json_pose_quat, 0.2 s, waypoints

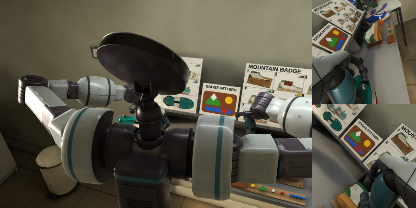R 508 -300 291, 1 -1 -100, 99 17 1, 9, tips 24 38 133, 26 79 135, 8 55 93. L 574 152 209, -1 0 -100, -33 94 0, 4, tips 13 -40 134, 37 -73 136, 9 -56 86. Base. Camera -634 -244 1216, 79 26 -56, 24 -96 -10
{"right": {"position": [0.508, -0.300, 0.291], "rotation": [0.006, 0.644, 0.765, 0.002], "gripper": 0.009, "thumb": [0.024, 0.038, 0.133], "index": [0.026, 0.079, 0.135], "middle": [0.008, 0.055, 0.093]}, "left": {"position": [0.574, 0.152, 0.209], "rotation": [0.004, 0.169, -0.986, 0.002], "gripper": 0.004, "thumb": [0.013, -0.040, 0.134], "index": [0.037, -0.073, 0.136], "middle": [0.009, -0.056, 0.086]}, "base": [0.000, 0.000, 0.000]}

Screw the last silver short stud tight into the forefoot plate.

{"right": {"position": [0.508, -0.299, 0.291], "thumb": [0.023, 0.037, 0.134], "middle": [0.008, 0.055, 0.092]}, "left": {"position": [0.574, 0.152, 0.210], "gripper": 0.010, "thumb": [0.025, -0.036, 0.134], "index": [0.027, -0.077, 0.135], "middle": [0.009, -0.056, 0.087]}}
